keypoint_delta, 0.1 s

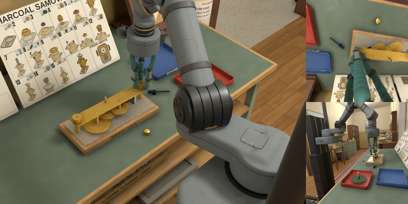R 11 918 1094, 0 100 0, 6 0 -100, 26. Base. Camera 1017, 4 67 74, 100 -5 0

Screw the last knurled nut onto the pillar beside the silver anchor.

R500500500520500490479500510
